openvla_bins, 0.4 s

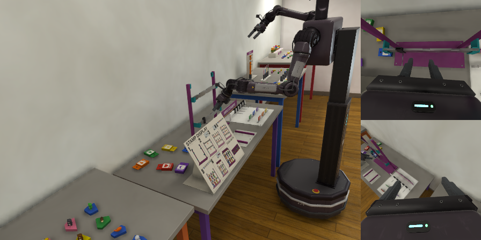R 620 -723 2078, -66 71 23, -13 -41 90, 110. L 248 -79 1660, -43 73 53, 60 -22 77, 41. Base. Camera 800, -11 -91 -39

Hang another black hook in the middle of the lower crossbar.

128 128 128 128 128 128 255 180 114 183 121 144 137 96 128 128 128
